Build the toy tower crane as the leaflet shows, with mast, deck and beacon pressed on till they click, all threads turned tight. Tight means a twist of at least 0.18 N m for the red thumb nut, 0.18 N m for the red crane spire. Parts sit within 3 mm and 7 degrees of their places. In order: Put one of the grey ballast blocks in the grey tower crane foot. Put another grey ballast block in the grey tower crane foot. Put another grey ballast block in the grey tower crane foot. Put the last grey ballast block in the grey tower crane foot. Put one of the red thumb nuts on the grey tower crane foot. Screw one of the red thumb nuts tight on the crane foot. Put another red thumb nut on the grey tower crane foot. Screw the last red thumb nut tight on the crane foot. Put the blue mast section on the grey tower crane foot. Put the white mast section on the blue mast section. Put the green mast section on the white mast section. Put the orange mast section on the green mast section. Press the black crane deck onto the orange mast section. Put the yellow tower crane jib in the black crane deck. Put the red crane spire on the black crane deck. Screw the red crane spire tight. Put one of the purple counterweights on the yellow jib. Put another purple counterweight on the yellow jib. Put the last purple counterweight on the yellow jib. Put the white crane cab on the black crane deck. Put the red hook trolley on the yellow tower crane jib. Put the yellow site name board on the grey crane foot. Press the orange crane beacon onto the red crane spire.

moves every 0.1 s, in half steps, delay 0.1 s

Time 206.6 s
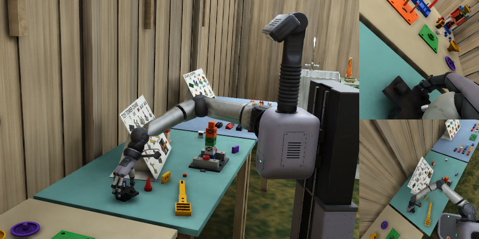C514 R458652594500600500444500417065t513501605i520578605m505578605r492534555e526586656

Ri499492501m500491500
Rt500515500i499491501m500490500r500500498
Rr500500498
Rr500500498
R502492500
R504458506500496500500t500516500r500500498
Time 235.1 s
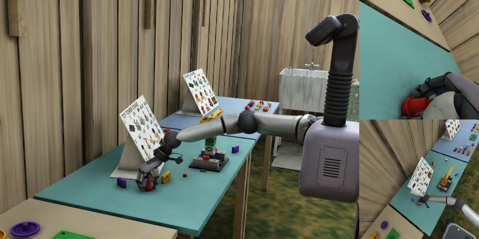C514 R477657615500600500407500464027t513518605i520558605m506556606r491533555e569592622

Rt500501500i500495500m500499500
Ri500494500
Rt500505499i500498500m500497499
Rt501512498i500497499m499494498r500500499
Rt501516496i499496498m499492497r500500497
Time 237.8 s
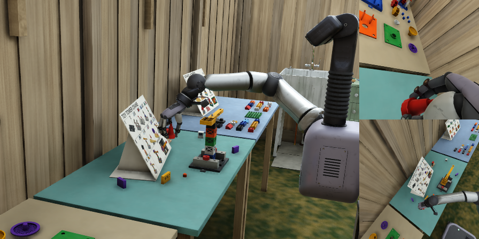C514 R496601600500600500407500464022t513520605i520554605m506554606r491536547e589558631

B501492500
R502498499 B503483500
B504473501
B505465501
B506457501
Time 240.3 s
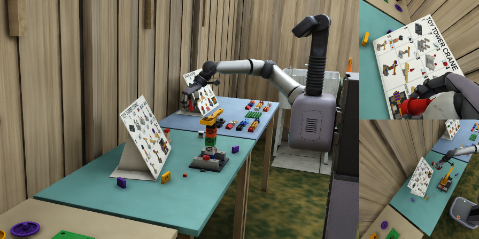C514 R517600712500600500407500463022t513520605i520554605m506554606r491536547e609557744

hold
hold
R535486471500496500500
R568474443500494500500
R595462418500490500500
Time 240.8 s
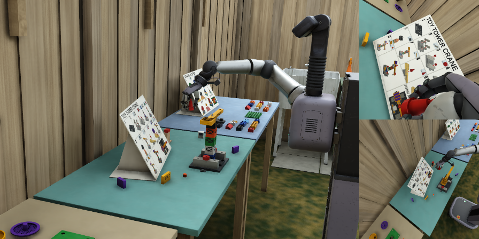C514 R519600710500600500408500462022t513520605i520554605m506554606r491536547e611556744

R608460412500490500500e560472512
R603462416500484500500e551480512
R590472425500480500500
R561500449500482500500t502518495i498492497
R534532469500488500500
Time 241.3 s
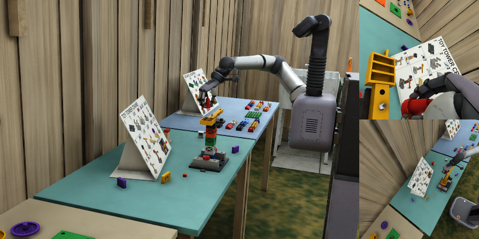C514 R536593696500600500411500454022t513520605i520554605m506554606r491536547e620552746

R513536487
R504526494499496498500
R501510497t501515496i499493498m499492497
Rt501513497i499494498m500493497
hold
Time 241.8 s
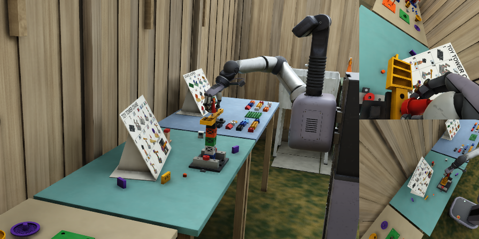C514 R541598692500600500414500449022t513519605i520554605m505554606r491536547e621553747

hold
R498506496503500501500m499493498
R498512496504502503500
R498518496
R498518496503508501500
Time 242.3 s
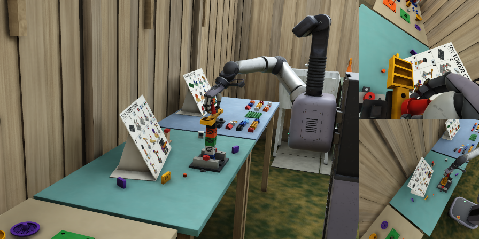C514 R540599692500600501414500450022t514519605i520554605m505554606r491536547e621553747

R499514498503542501500e503474483
R499508498502584499500e502442461
R499504498500616500500t500514497m500492497e496420435
R500504500500632500500t500516496i499493498
R499504503501640502500t501517495i499492498m500491496e470414396
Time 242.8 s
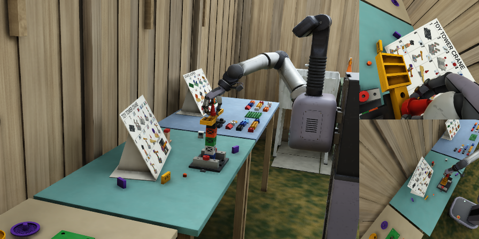C514 R540601692501600502400501490022t513519605i519554605m505554606r491536547e621546742

R499502503501642502500t502518495
R499502503501644502500
R501502502501642502500e439460380
R503502501503642501500
R503502501503636501500e433496399
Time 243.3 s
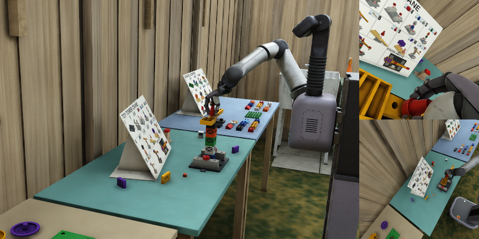C514 R540601693502600500434501576022t512520604i520553605m506554605r491536547e613532721

R504502498503600501500
hold
hold
hold
hold
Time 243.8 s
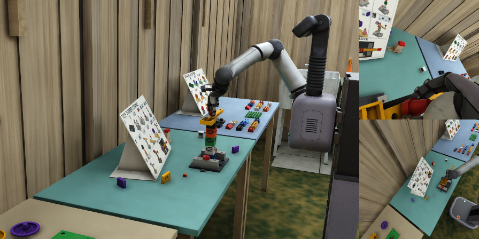C514 R541601693501600500481500598022t512520604i520553605m506554605r491536547e605531708

hold
Rt502514497i499494498m500493497
R502502499499498498500t501505499i500498499m500497499
R501502497499490498500t500499500i500501500m500501500
R501502497500472500500t500498500i500502500m500502500
R501500497498432501500t500497500i500503500m500503500e535496547
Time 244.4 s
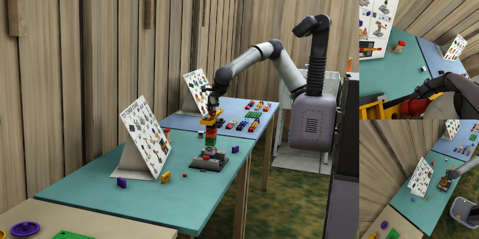C514 R541601693502600500477500597025t512518605i520555605m506556606r491536547e605531709

R503496496499392503500t500496500i500504500m500504500
R503492496499362503500t500489500i500513501m500513500r500499504e570516617
R503490496500356504500t500493500e569534627
R492490502504390507500t500496500i500509500r500499504
R479492504505434509500r500499504
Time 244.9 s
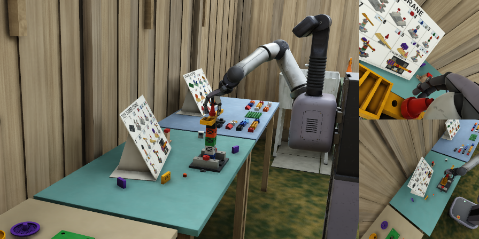C514 R540600693500600500414500551047t512509605i520568606m506569606r491535551e617534728

R467494492505460509500r500499504
R459498476503468505500
R452498477502464504500r500500502
R447500489501462502500t501503500
R452500507500460500500
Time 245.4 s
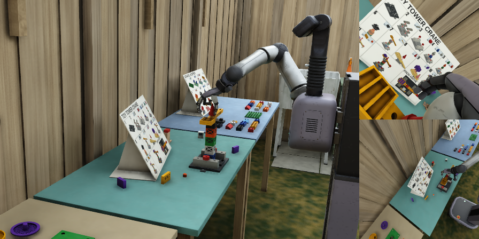C514 R534600691496600502404495528053t512504605i520569605m506569606r491534555e615537730

R463500523500460500500t499507500
R485500532500460500500t497508500e511542548
R507500537500460500500
R531500525500460500500t495502499
R546500506500460500500t497500499
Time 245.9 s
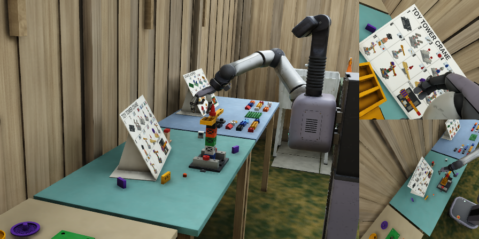C514 R529600695496600500400496501043t513514605i520569605m506569606r491534555e615543737

R550500484500460500500t499498500
R545500466500460500500t501495501
R528500450500460500500t503493501
R512500440500460500500t505493501
R488500441500460500500t507497501
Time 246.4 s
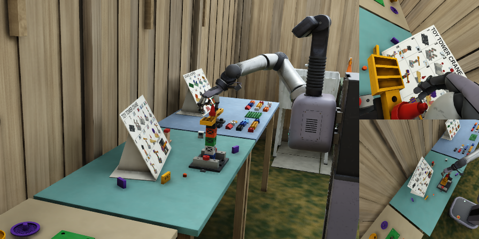C514 R537600690495600499405495471051t508506604i520569605m506569606r491534555e620548743

R469500448500460500500t508501500
R459500472500460500500t506505500
R456500493500458500500t503508500
R467500514500458500500t499507500
R484500530500458500500t496505500
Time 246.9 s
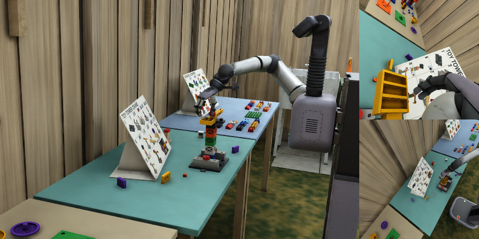C514 R531600685496600498416496445048t519509604i520569605m506569606r491534555e612553743

R507502537500460500500t494503500
R530502537499460498500t493499500
R548502523499460498500t495495500e522542534
R557502502499458498500t497492500
R554500479500458500500t500490500
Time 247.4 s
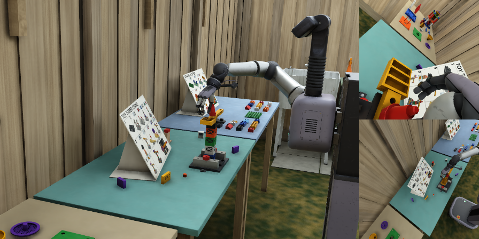C514 R534600690497600497432496426041t510516604i520569605m506569606r491534555e613559747

R544500459500458500500t503491500
R527500446500460500500t506495501
R508500440499460498500t507500501
R487500448499460498500t507504501
R472500463499460498500t504509501
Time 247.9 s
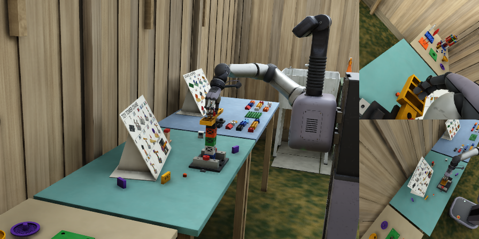C514 R541600684498600496456495411057t513500604i520569605m506569606r491534555e612563748

R464500487500458500500t500511500
R468502512500458500500t496511500
R481502532500458500500t493506500
R498502546500458500500t491501500
R522502547500458500500t494496500
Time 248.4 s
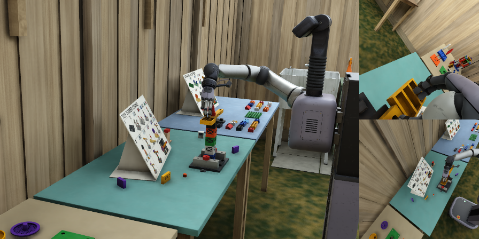C514 R536600684499600495485495401039t514518604i520569605m506569606r491534555e602566743

R542502539502460499500t496493500
R554502518502460499500t500490500
R559500497501460497500t503491500e507512510
R554500473501458497500t507494501
R541498457502460499500t509499501
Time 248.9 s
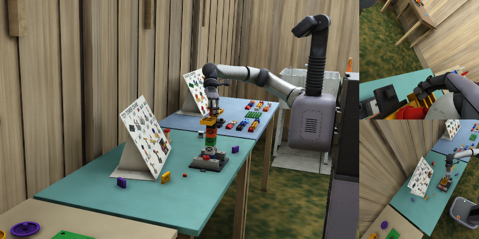C514 R544601688500600495513495401053t507504604i520569605m506569606r491534555e603568745

R518500448502460499500t508504501
R498500452502460499500t505508501
R479500468499458498500t501510500
R467500488499458498500t496509500
R466502513500458500500t492506500
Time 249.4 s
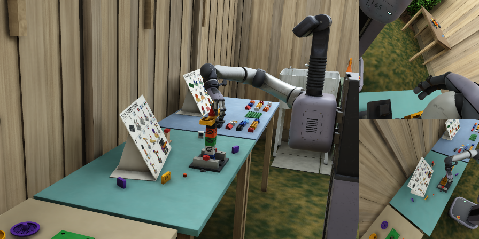C514 R545600681501600496539495408044t521513604i520569605m506569606r491534555e595568738

R468504534502458499500t490500500
R483502556502458499500t492495500
R497502564502460499500t496492500
R506500551502472499500t500490500
R506500530t503491500
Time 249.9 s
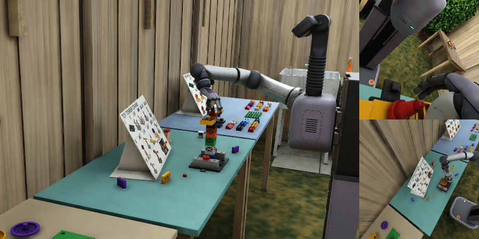C514 R541601689502600496561496421043t507514604i520569605m506569606r491534555e591569734

Rt504496500
Rt503499501
Rt502501501
hold
hold
R505498493t500501500
